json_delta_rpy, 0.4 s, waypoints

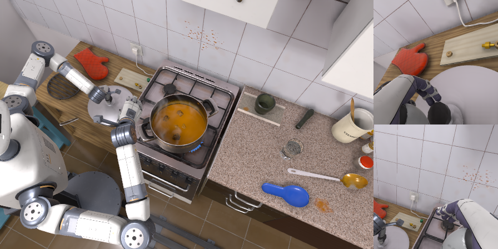R 459 37 433, -14 53 -84, 75 61 26, 96, tips 15 -12 123, 21 106 124, 4 106 125, -13 107 122, -28 104 102. L 419 378 80, 1 0 -100, -24 -97 0, 47, tips 15 -16 124, 24 -78 126, 7 -78 126, -10 -40 66, -22 -40 59. Base. Camera 427 -516 1326, 24 38 -89, 89 -46 5

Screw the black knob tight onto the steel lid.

{"right": {"thumb": {"thumb_x": 0.0, "thumb_y": 0.1, "thumb_z": 0.0}, "ring": {"ring_x": 0.0, "ring_y": -0.1, "ring_z": 0.0}}, "left": {"position": {"x": -1.0, "y": -1.1, "z": -0.5}, "rotation": {"roll": -0.1, "pitch": 0.8, "yaw": 19.9}, "grip": 0.36, "thumb": {"thumb_x": 0.2, "thumb_y": -3.0, "thumb_z": 0.1}, "index": {"index_x": 0.0, "index_y": 7.6, "index_z": 0.0}, "middle": {"middle_x": 0.0, "middle_y": 10.2, "middle_z": 0.0}, "ring": {"ring_x": 0.0, "ring_y": 0.4, "ring_z": -0.3}, "little": {"little_x": 0.0, "little_y": -0.1, "little_z": -0.2}}, "base": {"forward": 0.0, "left": 0.1, "turn_left": 0.0}}
